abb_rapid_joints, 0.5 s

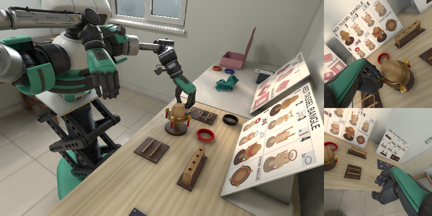R joints 151 45 -98 137 97 -99 111, 373 -109 224, 0 0 -100, 91 -42 0, 23, tips 15 28 125, 21 66 125, 4 66 125, -13 67 122, -28 68 109. L joints 92 57 -75 122 55 -80 64, 532 150 91, 0 -2 -100, -100 1 0, 5, tips 15 -36 124, 21 -55 125, 4 -56 125, -12 -50 122, -28 -52 110. Torso joints 158. Base. Camera 765 -469 503, -40 73 -55, 86 51 6
T_ROB_R: MoveAbsJ [150.9,44.6,-98.1,136.8,97.2,-98.7,111.3], vmax, fine, tool0;
T_ROB_R: g_MoveTo 23.3;
T_ROB_R: Set_thumb [15.2,27.7,124.8];
T_ROB_R: Set_index [20.7,66.2,125.1];
T_ROB_R: Set_middle [4.3,65.7,125.2];
T_ROB_R: Set_ring [-12.5,66.6,121.6];
T_ROB_R: Set_little [-28.0,68.4,109.2];
T_ROB_L: MoveAbsJ [92.4,56.9,-74.5,122.0,55.1,-80.4,64.3], vmax, fine, tool0;
T_ROB_L: g_MoveTo 4.8;
T_ROB_L: Set_thumb [15.0,-35.5,124.0];
T_ROB_L: Set_index [20.7,-54.9,125.3];
T_ROB_L: Set_middle [4.0,-55.8,124.9];
T_ROB_L: Set_ring [-12.5,-49.8,121.7];
T_ROB_L: Set_little [-28.0,-52.2,109.5];
Set_torso [158.4];
Set_base [0.0,0.0,0.0];

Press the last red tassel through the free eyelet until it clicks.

T_ROB_R: MoveAbsJ [150.8,44.3,-98.2,136.4,97.1,-98.7,111.2], vmax, fine, tool0;
T_ROB_R: g_MoveTo 23.5;
T_ROB_R: Set_thumb [15.2,27.8,124.8];
T_ROB_R: Set_index [20.8,66.5,125.3];
T_ROB_R: Set_middle [4.4,65.8,125.2];
T_ROB_R: Set_ring [-12.5,66.7,121.6];
T_ROB_R: Set_little [-27.9,68.5,109.2];
T_ROB_L: MoveAbsJ [90.9,57.3,-75.3,121.9,53.7,-79.2,64.5], vmax, fine, tool0;
T_ROB_L: g_MoveTo 0.0;
T_ROB_L: Set_thumb [15.0,-48.0,120.0];
T_ROB_L: Set_index [20.7,-48.5,122.8];
T_ROB_L: Set_middle [4.3,-51.5,123.3];
T_ROB_L: Set_ring [-12.5,-49.7,121.7];
T_ROB_L: Set_little [-27.9,-52.1,109.5];
Set_base [0.0,0.1,0.0];
